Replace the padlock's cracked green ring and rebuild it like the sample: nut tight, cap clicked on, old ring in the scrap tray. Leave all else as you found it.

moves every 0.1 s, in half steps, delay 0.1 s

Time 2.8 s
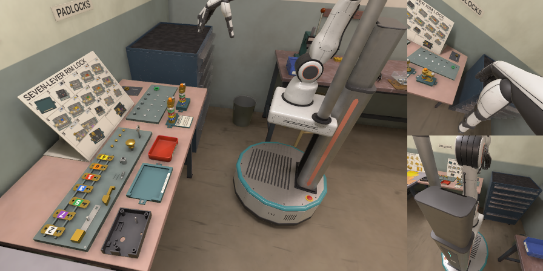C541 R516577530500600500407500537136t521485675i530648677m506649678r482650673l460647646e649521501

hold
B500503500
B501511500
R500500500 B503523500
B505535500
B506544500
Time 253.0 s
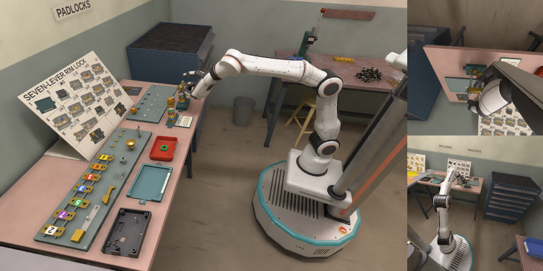C541 R480624488423509563492597476022t521540676i521606678m509562605r486557594l470555585e630604452

hold
hold
Ri499515501
hold
hold
Ri498515500
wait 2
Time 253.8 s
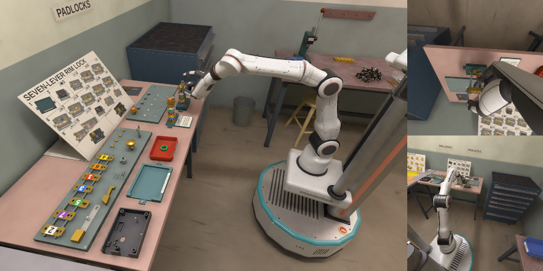C541 R480624488423509563492597476023t521540676i521607678m509562605r486557594l470555585e630603453

hold
hold
hold
hold
hold
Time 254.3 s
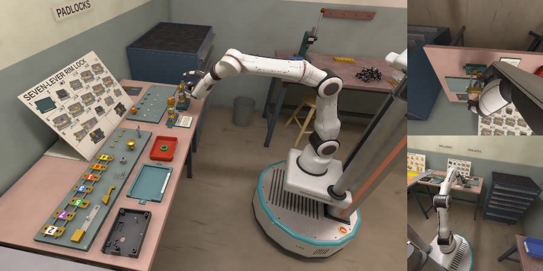C541 R480624488423509563492597476023t521540676i521607678m509562605r486557594l470555585e630603453

hold
Ri499516500
hold
hold
Ri498516500
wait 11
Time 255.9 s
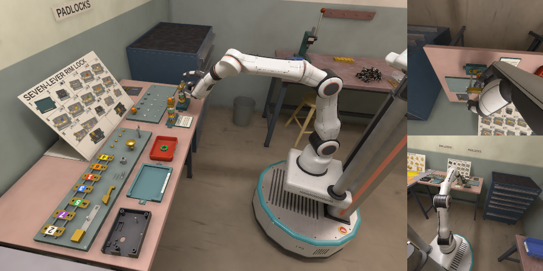C541 R480624488423509563492597476023t521540676i521607678m509562605r486557594l470555585e630603453

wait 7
R500506498
R500500498
R502498500
R506500501
R509504503i499511499
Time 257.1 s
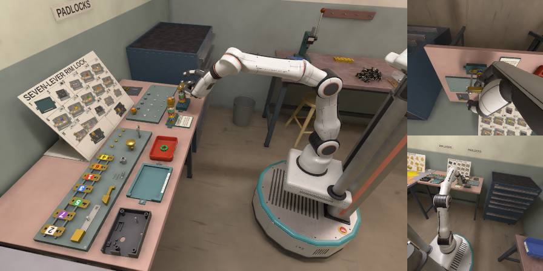C541 R480622488423509563492597476025t521540676i521612678m509562605r486557594l470555585e630603453

R511506504
R509510503i499507500
R506516501i499506500
R504518499i500505501
R502518498i500504501
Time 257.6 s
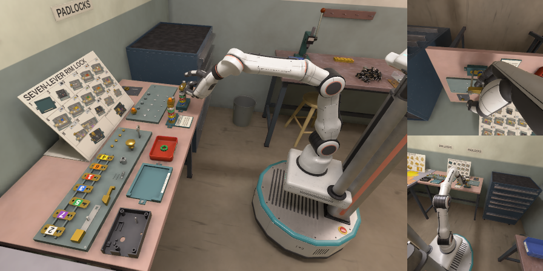C541 R482624489423509563492597476024t521540676i521610678m509562605r486557594l470555585e632603453

R502520498i500505501
R504520499
R508508499i500501500
R513502496i500502500
R519500495i500501500
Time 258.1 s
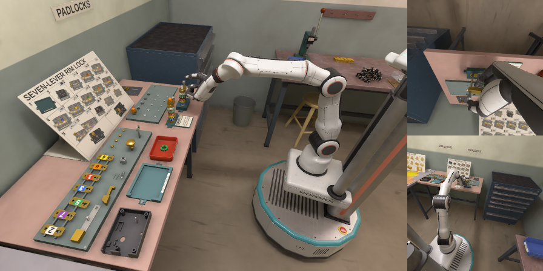C541 R483627488423510563492597476026t521540676i521612679m509562605r486557594l470555585e634602453

R526498496i500497500
R538496494i500493499
R543498493i500492499
R539498494i500493500
R532498495i500495500
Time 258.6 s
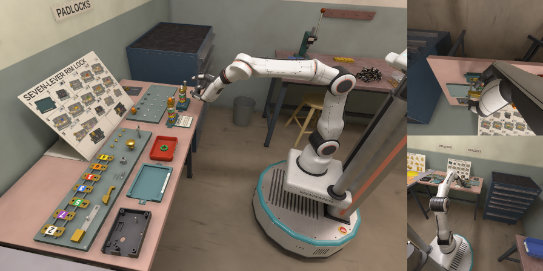C541 R492627486423509563492597476022t521540676i521604678m509561605r486557594l470555585e644600452

R518498497i500495500
R506498499i500495500
Ri500495500
Ri500495500
Ri500495500
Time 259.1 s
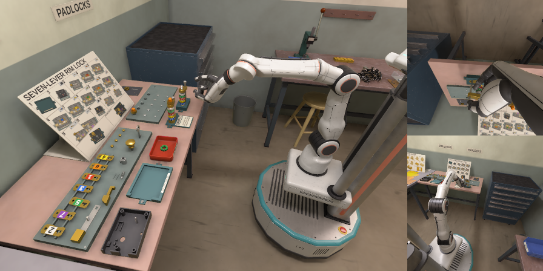C541 R494627486423510563492597475018t521540676i522598678m509561605r486557594l470555585e645599452

Ri500495500
hold
hold
hold
R502496502
R502488502e500492500
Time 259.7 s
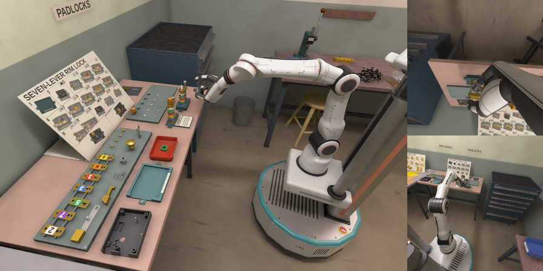C541 R494627486423510563492597475016t521540676i522593678m509561605r486557594l470555585e645599452

R502480500e500482500
R502474500e500474500
R502470502e500468500
R502462502e500462500
R502454502e500460500
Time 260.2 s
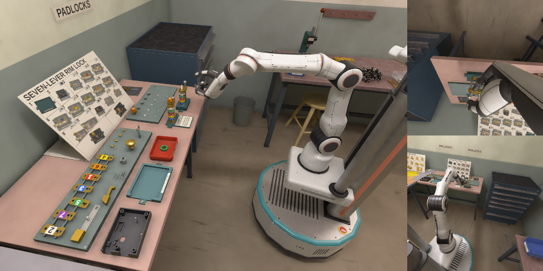C541 R494618486423510563492597476016t521540676i522593678m509561605r486557594l470555585e645592452

R502448500e500460500
R502450502e498460500
R502454502e500460500
R502458502e500458500
R502458500e500458500
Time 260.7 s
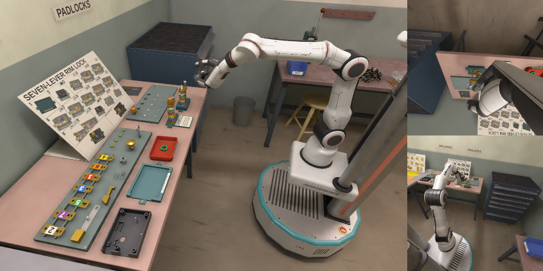C541 R494607486423510563492597475016t521540676i522593678m509561605r486557594l470555585e645581452

R502458500e500458500
R502458502e500460500
R502456502e500460500
R502458502e500460500
R502460500m499500501e500460500
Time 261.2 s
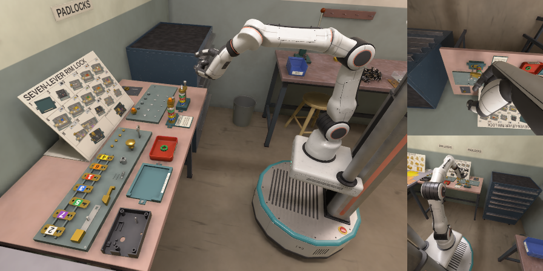C541 R494596486423510563492597475016t521540676i522593678m509561605r486557594l470555585e645569452

R502458502e500460500
R502458502e500460500
R502460502e500460500
R502460500i501500500e500460500
R502456500e500460500
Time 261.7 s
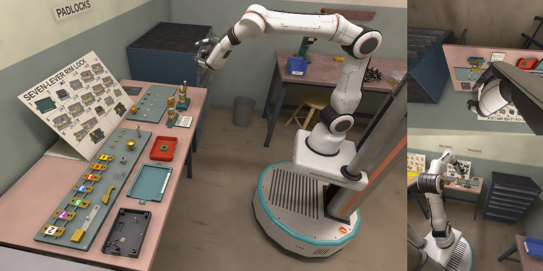C541 R494584486423510563492597475016t521540676i523593678m508561606r486557594l470555585e645558452

R502456502m499501500e500460500
R502458502e500460500
R502460502e500460500
R502460502m499500500e500460500
R502462502e502460500
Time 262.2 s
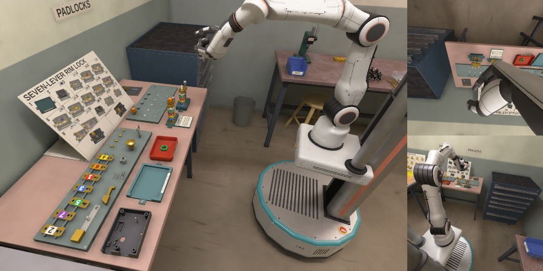C541 R494574486423510563492597475016t521540676i523593678m507562606r486557594l470555585e645547452

R502458502m499500500e500460500
R502456502i501500500m499500500e502458500
R504458499e502458500
R504458499i501500500m498500500e500458500
R502456502e500458500
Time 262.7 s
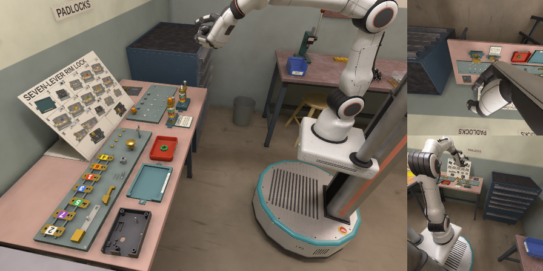C541 R494563486423510563492597475016t521540676i525593678m506562606r486557594l470555585e645536452

R502454502e500458500
R502454502e500458500
R502456502i500501500m499500500e500458500
R502458502i501501500m498500500e500458500
R502458502e500458500
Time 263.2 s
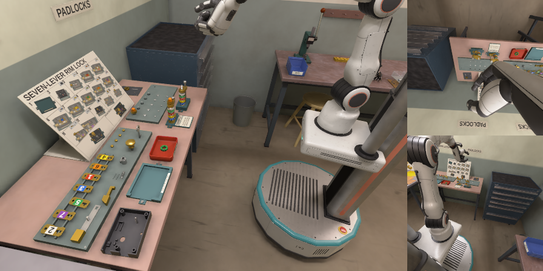C541 R494551486423510563492597475016t521540676i527592678m504562606r486557594l470555585e645524452

R502456502m498500500e500458500
R502456502i500501500e500458500
R504460501i500501500m498500500e502458500
R504466499i501501500e502460500
R502472500m498500500e502464500
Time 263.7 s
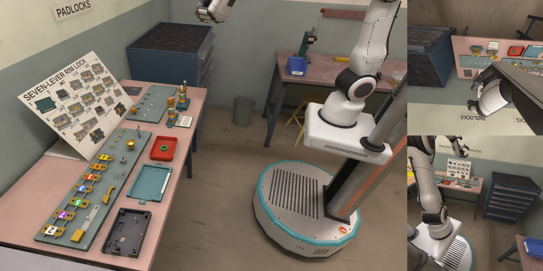C541 R494540486423510563492597475016t521540676i529592678m502562606r486557594l470555585e645513452

R502480502m498500500e500476500
R502488502e500488500
Rm498500500
hold
Ri499500500
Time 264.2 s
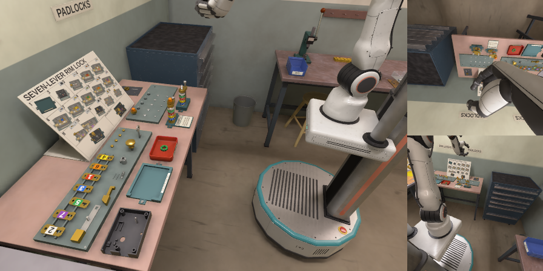C541 R494538486423510563492597475016t521540676i530593678m501562605r485557594l470555585e645509452

hold
Ri499500500
Ri502501500m498500500
Rt500493502i501509502m498500505
Rt500475503i502528503m500504528
Rt500458501i509544500m499536560
Rt501457497i508541496m500577562r499500500
Rt501470496i506523496m497572538
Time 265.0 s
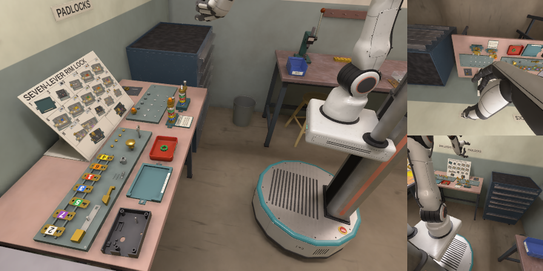C541 R494538486423510563492597475099t521499678i540639679m505599669r485557594l470555585e645509452

Ri500510498m497549509
Ri498503500m501520500
Ri496500500m502510499
Ri497500500m503503500
Ri497500500m503501500
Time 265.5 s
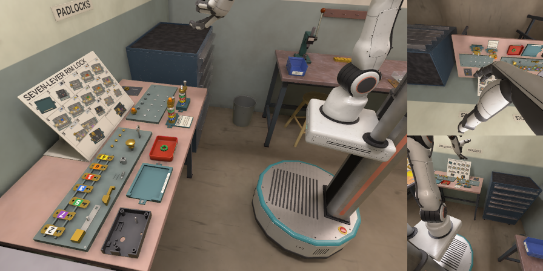C541 R494538486423510563492597475136t522485675i537649677m505649678r485557594l470555585e645509452

Ri498500500
Rm502500500 B501501500
Ri499500500 B507505500
R502498502i499500500 B516512500
Ri499500500 B526520500
Ri499500500 B534526500
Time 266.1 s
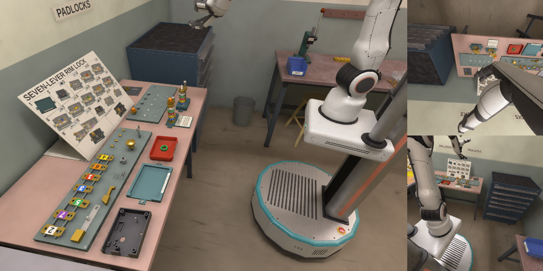C541 R489537484423510563492597475136t522485675i535649677m508649678r485557594l470555585e638509450

Rm501500500 B541531500
B546535500
B549537500
B550538500
B550538499
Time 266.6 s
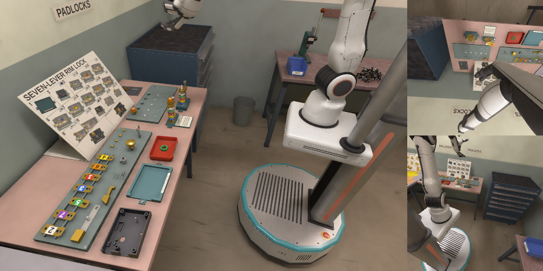C541 R459537476423510563492597475136t522485675i534649677m509649678r485557594l470555585e607509442

B547536499
B543533500
Ri499500500 B536528500
B528521500
B519514500
